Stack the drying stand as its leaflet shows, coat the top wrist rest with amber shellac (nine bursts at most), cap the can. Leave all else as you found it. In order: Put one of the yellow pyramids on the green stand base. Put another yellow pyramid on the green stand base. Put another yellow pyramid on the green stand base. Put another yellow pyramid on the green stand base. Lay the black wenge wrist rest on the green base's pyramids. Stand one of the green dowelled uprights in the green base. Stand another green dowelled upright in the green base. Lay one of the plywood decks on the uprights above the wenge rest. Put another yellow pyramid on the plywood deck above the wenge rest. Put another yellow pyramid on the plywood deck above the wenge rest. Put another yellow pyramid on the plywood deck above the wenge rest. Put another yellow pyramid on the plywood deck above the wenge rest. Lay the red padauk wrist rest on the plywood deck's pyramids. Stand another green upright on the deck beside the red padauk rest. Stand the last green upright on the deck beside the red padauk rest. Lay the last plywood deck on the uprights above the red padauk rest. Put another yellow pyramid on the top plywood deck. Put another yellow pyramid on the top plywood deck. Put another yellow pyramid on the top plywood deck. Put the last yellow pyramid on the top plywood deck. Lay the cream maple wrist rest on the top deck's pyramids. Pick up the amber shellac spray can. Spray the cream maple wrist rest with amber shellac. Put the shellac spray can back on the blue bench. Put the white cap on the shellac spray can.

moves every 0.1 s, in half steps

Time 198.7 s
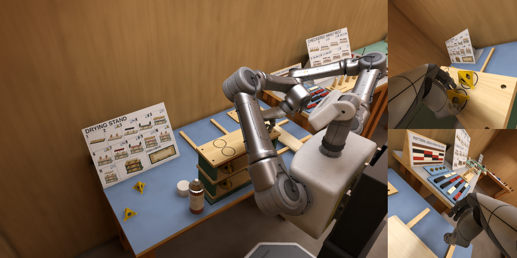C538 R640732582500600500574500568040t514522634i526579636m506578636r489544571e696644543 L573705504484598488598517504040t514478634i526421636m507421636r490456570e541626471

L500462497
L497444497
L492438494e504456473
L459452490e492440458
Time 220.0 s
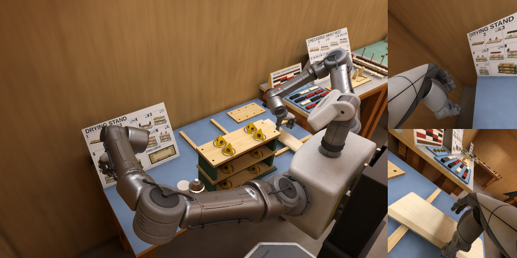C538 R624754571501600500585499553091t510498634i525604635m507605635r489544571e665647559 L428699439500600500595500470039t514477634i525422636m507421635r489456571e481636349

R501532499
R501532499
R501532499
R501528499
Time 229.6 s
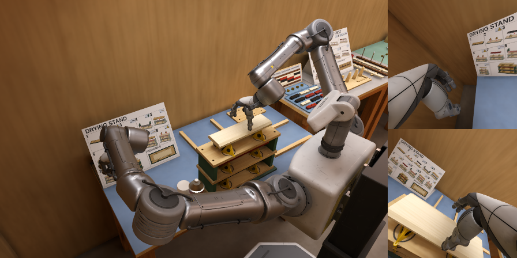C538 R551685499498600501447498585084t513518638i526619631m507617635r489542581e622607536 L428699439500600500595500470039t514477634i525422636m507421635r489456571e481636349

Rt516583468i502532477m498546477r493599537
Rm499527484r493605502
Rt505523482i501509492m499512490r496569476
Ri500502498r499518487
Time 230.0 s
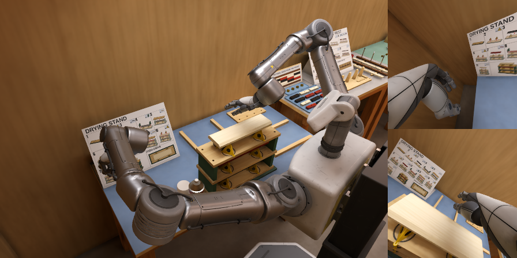C538 R551685499498600501447498585041t529599607i528651609m505661615r481651611e622607536 L428699439500600500595500470039t514477634i525422636m507421635r489456571e481636349

Rt499496500i494483515m499484511r500499500
Rt497483499i490449529m499435521r502459521
Rt495465490i491417525m501396491r505411507
Rt494456483i497419509m503410454r507402469
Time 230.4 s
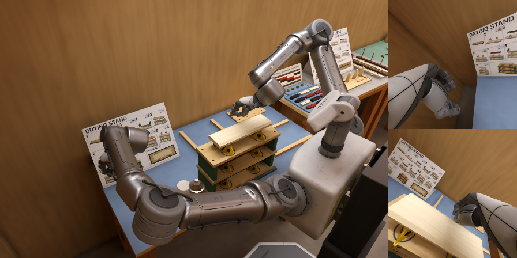C538 R551685499498600501447498585000t527584604i518602637m504592633r483606629e622607536 L428699439500600500595500470039t514477634i525422636m507421635r489456571e481636349

Rt496467484i500451498m503455448r506437444
Rt498484489i501480497r503480461
Rt500496493i500497499r501497487
Rt500498497i500496499r500500494
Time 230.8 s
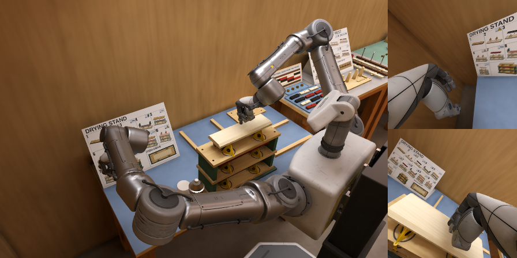C538 R551685499498600501447498585000t522549590i518556636m507547581r489543576e622607536 L428699439500600500595500470039t514477634i525422636m507421635r489456571e481636349

Rt500498497 Lt500501500i500498500
Lt498512502i501483499m500492500r500500504
Lt495534499i501463493m501473497r499494523
Lt493547490i500448482m500456489r498461547
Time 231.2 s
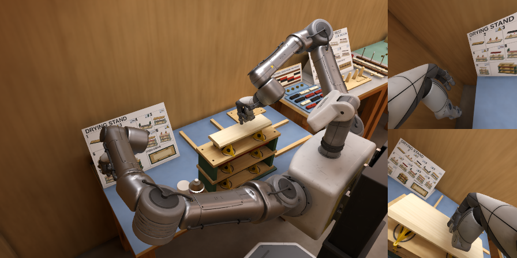C538 R551685499498600501447498585000t522547587i518552635m507547581r489544572e622607536 L428699439500600500595500470068t511492636i526403634m507411635r489456579e481636349

Lt494544482i498457480m500448478r497419540
Lt497530482r498411512
Lt499515488i499489491r502439488
Lm500494496r503477488
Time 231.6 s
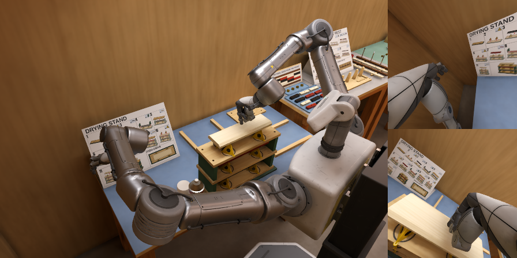C538 R551685499498600501447498585000t522547587i518552635m507547581r489544572e622607536 L428699439500600500595500470103t506538616i524360614m507360614r486364614e481636349

Lr502493495
hold
L503502503503500500500
L500512511510502501500
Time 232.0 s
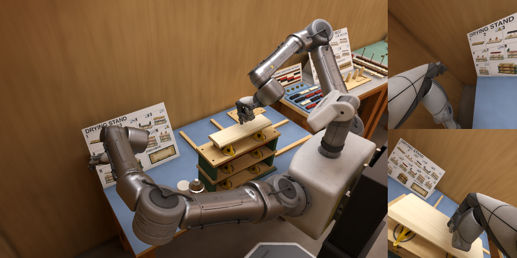C538 R551685499498600501447498585000t522547587i518552635m507547581r489544572e622607536 L428700439500600500595500470103t506539615i525358612m507357613r488357609e481636349

L500524523518502504500
L503534531527504504500
L507540538534506503500
L515546544541508502500
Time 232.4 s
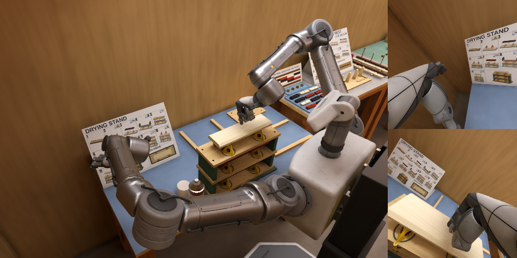C538 R551685499498600501447498585000t522547587i518552635m507547581r489544572e622607536 L428706446498598517594507467103t506539615i524358612m507357613r488357609e480639347

L529548547548512497500m500500499e494534486
L546548547554516492500e496540479
L563542541558518485500
L585536535561522479500
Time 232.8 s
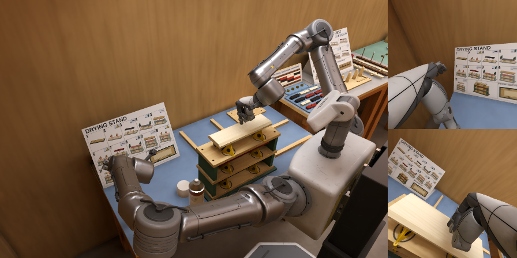C538 R551685499498600501447498585000t522547587i518552635m507547581r489544572e622607536 L436716457507586550591515462103t506539615i524358612m507357612r488357609e479646344

L603524522562526472500
L619514509558530465500
L627506495555532459500e506526477
L629496482551532455500e506526477
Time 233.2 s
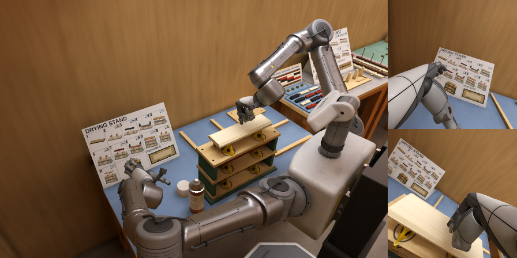C538 R551685499498600501447498585000t522547587i518552635m507547581r489544571e622607536 L459718460535556575586512450103t506539615i524358612m507357612r488357609e481651338

L626490468546534455500e506522483
L616482461540534458500e506514486
L602478458531532461500e507514484
L587478460524528465500
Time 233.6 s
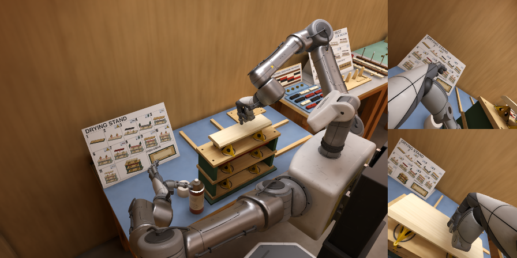C538 R551685499498600501447498585000t522547587i518552635m507547581r489544572e622607536 L484714453563520575576504435103t506539615i524358612m507357612r488357609e483654334

L568480464520522472500
L545486472514516480500
L526492483509510489500
L513496493503506494500
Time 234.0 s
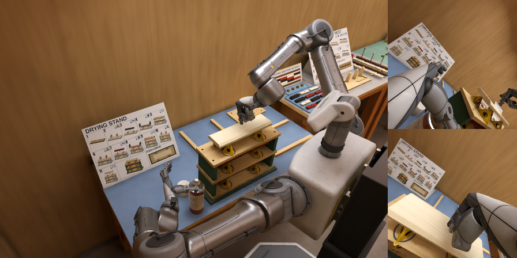C538 R551685499498600501447498585000t522547587i518552635m507547581r489544571e622607536 L494710446573502568568500427103t506539615i524358612m507357612r488357609e484655332

hold
hold
hold
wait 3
L504498501
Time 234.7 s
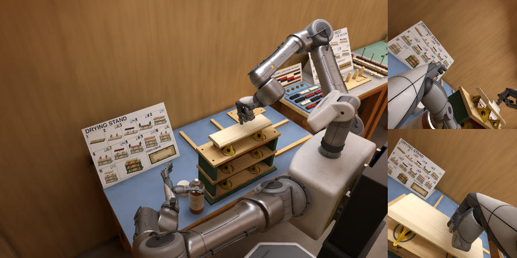C538 R551685499498600501447498585000t522547587i518552635m507547581r489544572e622607536 L494710446574501567567500426103t506539615i524358612m507357612r488357609e484655332

hold
hold
hold
R514486506492506500500 L508512506t500499501i500502503m500502503r500502502
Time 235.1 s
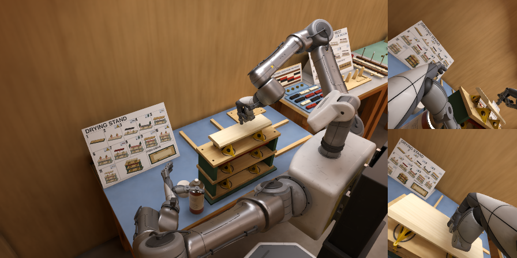C538 R551685499498600501447498585000t522547587i518552635m507547581r489544572e622607536 L495710447574501567567500426103t506539615i524358612m507357612r488357609e484655332

R525472514482514498500 L515528510t501495504i500506506m500506506r500506506
R541452524472522497500 L525548520t501492508i500509509m500509509r500509509
R555438530462528496500e597518530 L534562529t501489509i500510509m500510509r500511509
R565426534452534494500e612524530 L538572533t500494505i500501500m500500499r500505504
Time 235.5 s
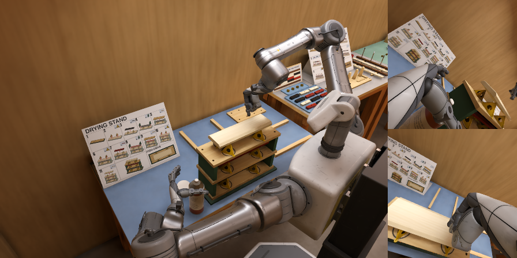C538 R560675503498598479463519591000t522547587i518552635m507547581r489544571e636610541 L500721451574501567567500426103t506529623i524368622m507367622r488368619e478662338

R572420536446538494500 L538576533t499488506i500508504m500505502r500504503
R575418536446538494500 L537576531t500500501i500503503m500503503
R575418536446538494500 L534570529t500500501i500503503m500503504r500502502
R575418536446538491500 L528554523t499501500i500499500m500499500
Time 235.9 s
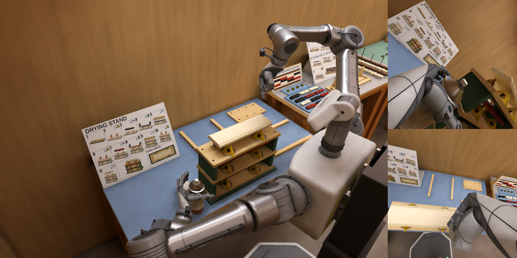C538 R574658509490583446488553584000t522547587i518552635m507547581r489544571e659617545 L506736457574501567567500426103t507526626i524371624m507369624r489370621e472677348

R573420534448538493500 L520536514t499487505i500507502m500504500
R571426532451536493500 L513518507t500501499i501501501m500502501
R563434527455532494500e561524493 Lt499497501i500503502m500503502r500504503
R548450520465524496500 L503498500500500503500t498491503i500506502m500503501r500505503
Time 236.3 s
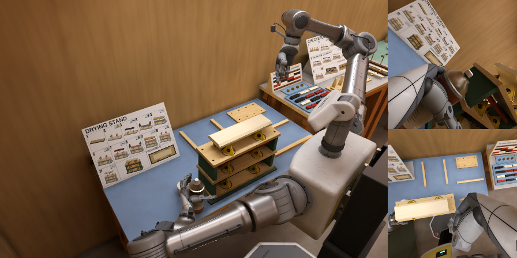C538 R587642514477562425509578562000t522547587i518552635m507547581r489544571e675623545 L508740459574501567567500426103t507522628i525374626m507372625r489373623e471682350

R532466513476516496500 Lt499505497i500498499m500499500r500499499
R517482506487508496500 L500498500m500498500
Lt499512494
Lt499507496
